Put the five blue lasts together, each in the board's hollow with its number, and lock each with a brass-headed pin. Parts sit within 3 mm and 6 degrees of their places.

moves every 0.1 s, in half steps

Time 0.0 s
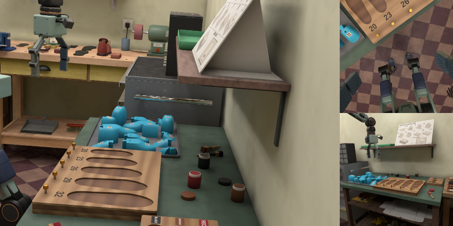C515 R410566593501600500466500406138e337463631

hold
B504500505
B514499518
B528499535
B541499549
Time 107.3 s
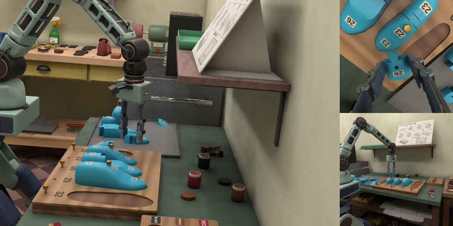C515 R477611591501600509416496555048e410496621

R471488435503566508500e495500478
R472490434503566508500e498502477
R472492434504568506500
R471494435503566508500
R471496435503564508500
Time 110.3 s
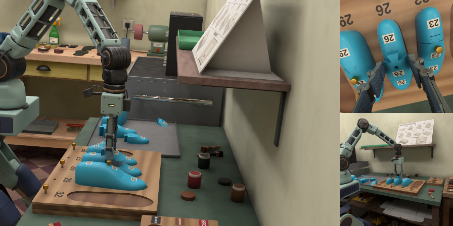C515 R465615564499600501499499600048e414499617

R500528500
R501526498
R501514498499500502510
R500506500499500502509
hold
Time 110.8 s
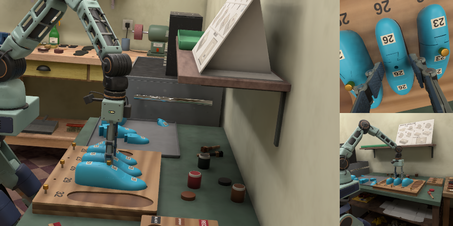C515 R465620564498600501499499600057e416501617

hold
hold
hold
R498488499500498500500
R496474498500492500500
R491468500501478498500
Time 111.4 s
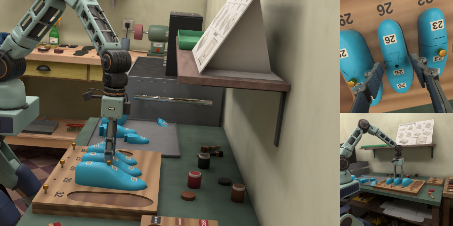C515 R464617564498600501494499600058e415500617

R484468501501462498500
R478472501500448500500
R476478500500438500500
R476486500501436498500
R474488499503434499470
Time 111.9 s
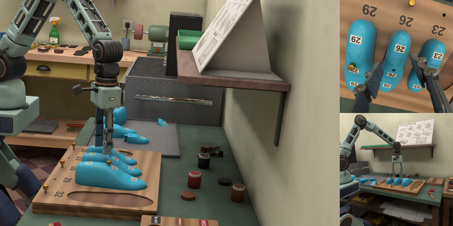C515 R458611564500600500444500583058e406494616

R473492501502434501500
R476494500500436500500
R475494502501436498500
R474494499501434498500
R474498499500434500500
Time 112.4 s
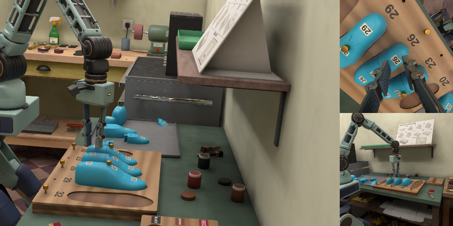C515 R451609563500600500406500534028e398490614

R475498502502434501500
R475498502502434501500
R474498499500436500500
R474500499500436500500
R476500500500434500500
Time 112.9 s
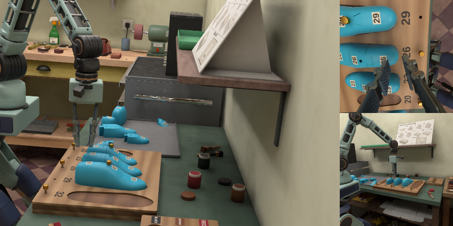C515 R444609563500600500404500473028e392488613

R476502500501434498500
R475504502501434498500
R473504501500434500500
R474504499500436500500
R476508500500434500500
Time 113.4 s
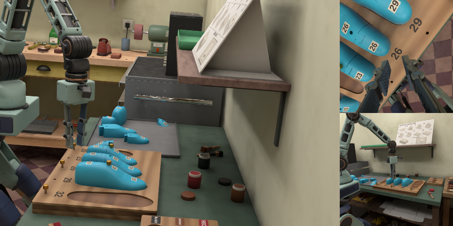C515 R437610563501600500437500422028e386486612

R475512502500434500500
R475516502500434500500
R476518500500438500500
R478526501500446500500
R482532500500454500500
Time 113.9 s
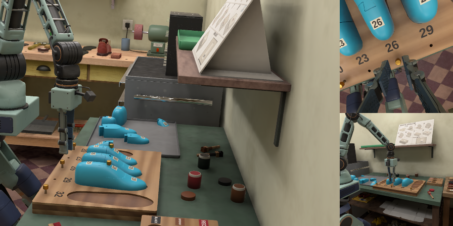C515 R430615564501600500489500401028e384486610

R489532499500470500500
R496526500498486499500
R497516501
R499506502500498500500
R500500500
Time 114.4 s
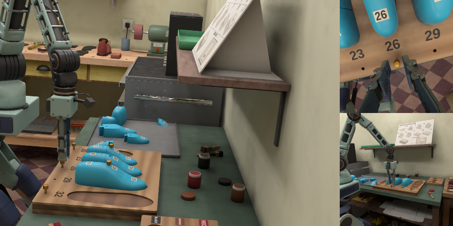C515 R429620564501600500501500400028e385487607

hold
hold
hold
R500510500
R499518502
R499516502
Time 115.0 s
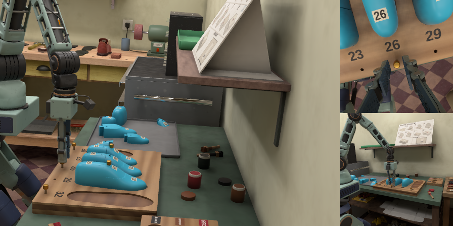C515 R429622564501600500500500400028e386488606

R500512500500500500473
R500508500
R500504500
hold
hold
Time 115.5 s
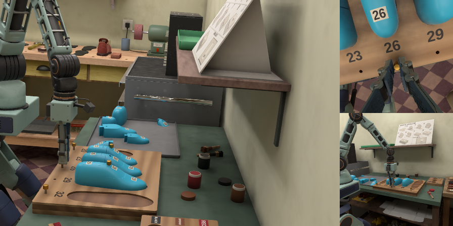C515 R429624564501600500500500400013e387488605

R500490500
R500474500
R502450501
R506434501
R521428499
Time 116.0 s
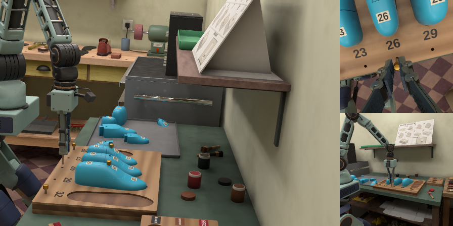C515 R430614564501600499500499400013e382485611

R538434498
R563448498
R582466499
R598484499
R604494500
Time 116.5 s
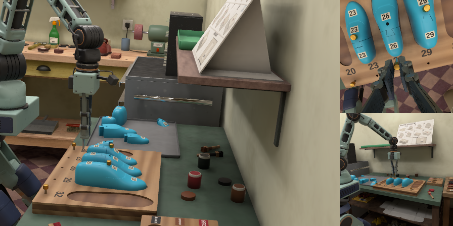C515 R448602564501600500500500400013e388487610

R593504499
R573510499e541526475
R547514498
R525514498
R511508501
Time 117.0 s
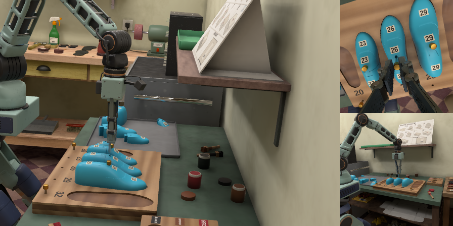C515 R465604564501600500500500400013e398493605

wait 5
R498500499
hold
hold
hold
R500506500
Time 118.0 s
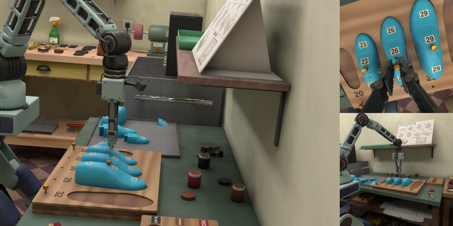C515 R465604564501600500500500400013e398493605

R500510500498500499500
R497510501
R500506500
R500506500
R500508500
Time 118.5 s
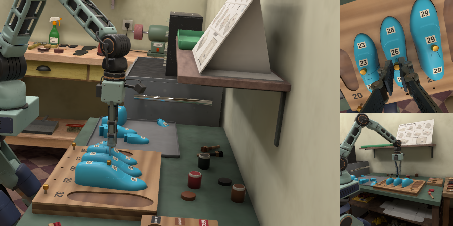C515 R465607564502600499500499400013e399494605

R500508500
R500510500
hold
hold
hold
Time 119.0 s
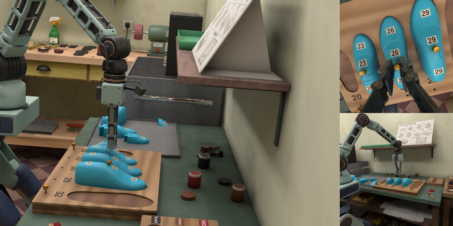C515 R465608564502600499500499400013e399494604

R500506500
R502510501
R502518501
R502524501
R502524501
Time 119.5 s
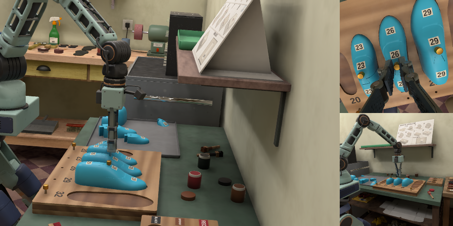C515 R466612564501600499500499400013e401495603

R502522501
R500516500
R500512500
hold
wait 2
R500504500
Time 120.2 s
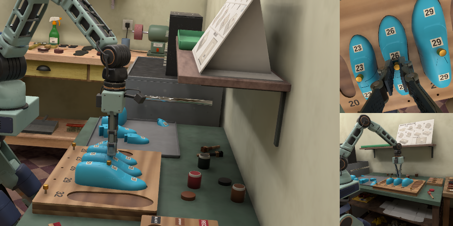C515 R466614564502600499500499400013e402496603

R500502500500500500510
R500500500
hold
hold
hold
hold
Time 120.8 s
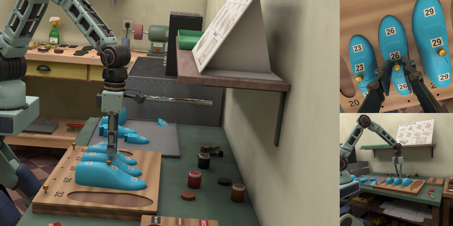C515 R466614564502600499500499400023e402496603

R499488502
R500474509500498500500
R498466532500490500500
R496464560500484500500
R492470591500476500500
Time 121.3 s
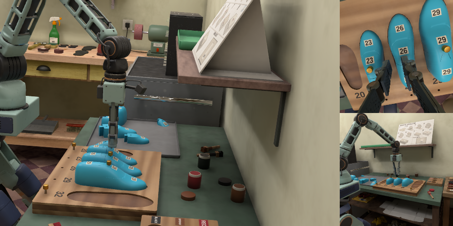C515 R465607571502600499507499400023e398492608

R489480612502468501500
R490490621502466501500
R490496621500466500540
R491500622499466502540
R491504624501466503540
